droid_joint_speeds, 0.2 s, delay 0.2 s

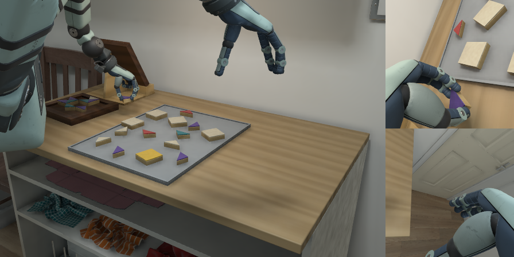R joints 157 46 55 108 72 -16 -31, 480 -250 337, 0 0 -100, 100 0 0, 81, tips 13 -10 103, 18 89 104, 3 90 105, -11 90 102. L joints 143 28 -56 120 -46 8 -48, 369 469 75, 0 -1 -100, -100 -6 0, 23, tips 13 -21 104, 20 -55 105, 5 -57 105, -8 -35 51. Torso joints 685. Base. Camera 196 -854 499, 28 88 -38, 96 -30 0

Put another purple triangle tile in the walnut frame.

[-0.01, 0.00, 0.00, -0.01, -0.01, 0.00, -0.01, 0.00, 0.000, 0.000, 0.000, 0.000, 0.000, 0.000, 0.000, 0.000, 0.000, 0.000, 0.000, 0.000, 0.11, 0.51, -0.62, -0.50, -0.48, -0.71, -0.68, 0.90, 0.000, 0.000, 0.000, 0.000, 0.000, 0.000, 0.000, 0.000, 0.000, 0.000, 0.000, 0.000, 0.000, 0.000, 0.000, 0.00]
